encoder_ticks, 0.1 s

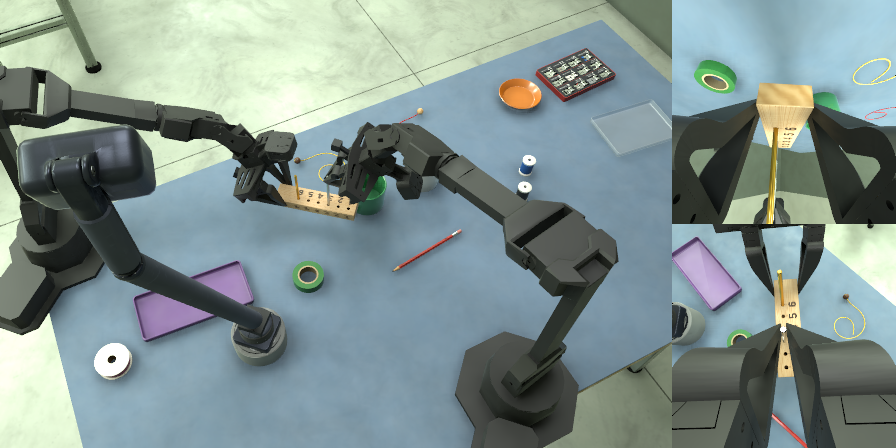R joints 55 1 102 30 49 126, 262 -52 1015, -3 61 -79, 100 7 2, 4. L joints 59 8 110 25 34 -44, 262 43 930, 6 -56 -83, 100 8 2, 39. Camera -369 -300 1921, 51 19 -84, 33 -94 -2
2670,2065,3210,2390,2604,3479,4,2717,2137,3295,2334,2431,1544,39

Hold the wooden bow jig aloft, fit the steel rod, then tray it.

2670,2064,3214,2390,2600,3479,3,2717,2137,3295,2334,2431,1544,35
